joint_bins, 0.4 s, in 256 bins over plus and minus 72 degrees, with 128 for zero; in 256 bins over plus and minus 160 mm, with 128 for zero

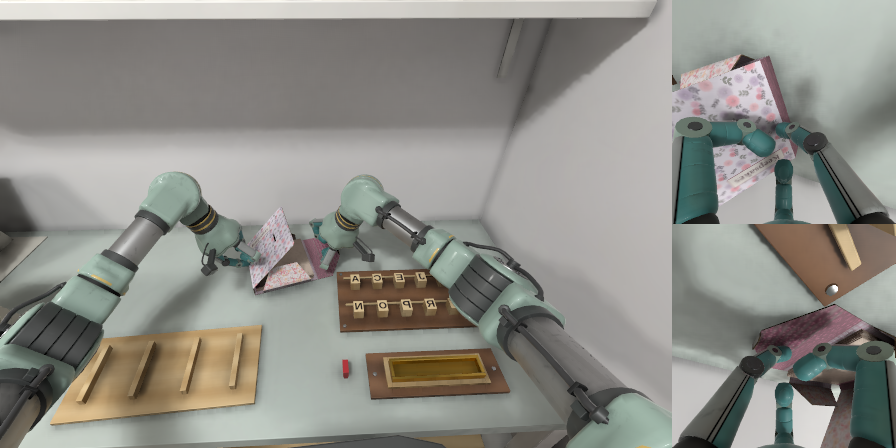R joints 66 11 -58 57 82 -84 -41, 696 -41 15, 33 30 -89, -26 94 23, 10, tips 0 2 146, 17 10 109, -16 10 109. L joints 62 21 -44 65 97 -107 1, 655 152 38, 18 -33 -93, -44 82 -37, 11, tips 0 -3 146, 16 -9 109, -16 -10 108. Torso joints 338. Base. Camera 111 -8 565, 78 -8 -62, -10 -100 0

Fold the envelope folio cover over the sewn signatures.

129 127 130 123 132 128 115 32 128 128 128 128 128 128 128 128 128 127 131 135 132 132 133 122 17 128 130 129 128 128 128 128 128 128 128 128 128 128
